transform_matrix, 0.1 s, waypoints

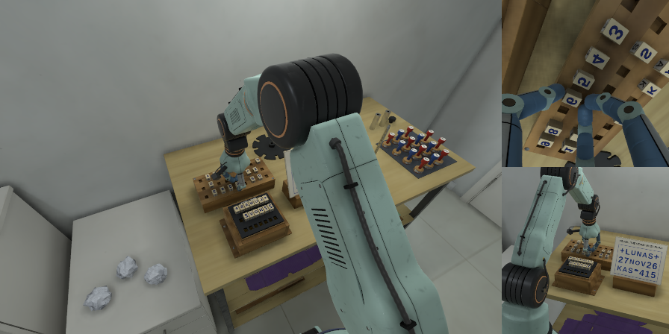R 558 8 73, 9 0 -100, 100 1 9, 18, tips 0 -36 146, 7 4 146, -7 4 146. Base. Camera 46 177 705, 63 -28 -73, -41 -91 0
matrix: -0.008 0.996 0.092 0.558 1.000 0.008 -0.002 0.008 -0.002 0.092 -0.996 0.073; gripper: 0.018; thumb: 0.000 -0.036 0.146; index: 0.007 0.004 0.146; middle: -0.007 0.004 0.146
base: 0.000 0.000 0.000

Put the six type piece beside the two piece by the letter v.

matrix: -0.008 0.996 0.092 0.556 1.000 0.008 -0.002 0.008 -0.002 0.092 -0.996 0.073; gripper: 0.015; thumb: 0.000 -0.034 0.146; index: 0.005 0.004 0.145; middle: -0.005 0.003 0.146
